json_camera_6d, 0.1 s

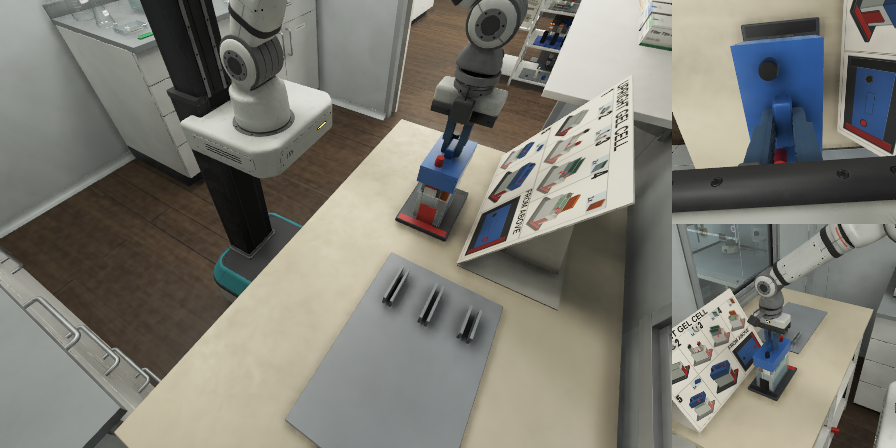R 230 -151 623, 0 65 76, 85 40 -34, 15. Base. Camera 550, 0 -65 -76
{"arm": {"position": [0.230, -0.151, 0.623], "rotation": [0.525, -0.644, 0.557, 0.851, 0.400, -0.340], "gripper": 0.015}, "base": [0.000, 0.000, 0.000]}

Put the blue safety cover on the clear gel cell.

{"arm": {"position": [0.230, -0.143, 0.632], "rotation": [0.525, -0.644, 0.556, 0.851, 0.398, -0.342], "gripper": 0.007}, "base": [0.000, 0.000, 0.000]}
